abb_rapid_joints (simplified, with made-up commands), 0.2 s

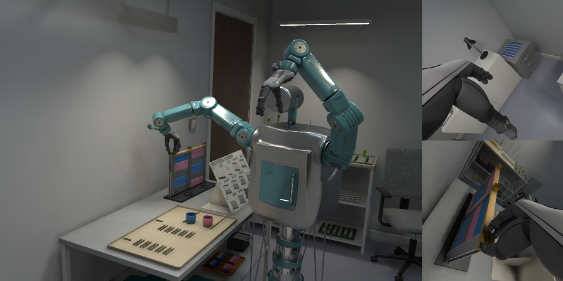R joints 12 117 -42 71 107 -102 145, 155 -712 281, 0 1 -100, -100 2 0, 19, tips 15 29 124, 22 64 125, 4 63 124. L joints 131 26 -63 70 79 -115 42, 478 183 624, 0 0 -100, -100 0 0, 96, tips 15 12 123, 21 -106 124, 4 -106 125. Torso joints 348. Base. Camera 1499 912 750, -70 -69 -18, -70 71 4
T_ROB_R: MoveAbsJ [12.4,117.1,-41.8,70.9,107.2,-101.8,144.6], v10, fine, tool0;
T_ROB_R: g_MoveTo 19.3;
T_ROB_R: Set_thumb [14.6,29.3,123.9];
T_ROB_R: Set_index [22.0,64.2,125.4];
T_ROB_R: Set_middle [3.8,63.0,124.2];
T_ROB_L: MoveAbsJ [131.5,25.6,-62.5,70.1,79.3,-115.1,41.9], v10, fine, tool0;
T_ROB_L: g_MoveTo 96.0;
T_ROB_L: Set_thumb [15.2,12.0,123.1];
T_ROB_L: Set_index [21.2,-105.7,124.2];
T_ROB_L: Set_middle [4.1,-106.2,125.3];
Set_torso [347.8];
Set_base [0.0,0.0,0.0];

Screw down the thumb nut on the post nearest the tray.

T_ROB_R: MoveAbsJ [-3.1,116.6,-38.0,56.5,123.3,-105.1,151.6], v400, fine, tool0;
T_ROB_R: g_MoveTo 4.6;
T_ROB_R: Set_thumb [17.1,42.1,120.2];
T_ROB_R: Set_index [21.0,54.1,122.4];
T_ROB_R: Set_middle [4.0,60.2,123.1];
T_ROB_L: MoveAbsJ [131.5,25.7,-62.5,70.3,79.4,-115.2,42.0], v10, fine, tool0;
Set_base [-0.1,0.1,0.0];
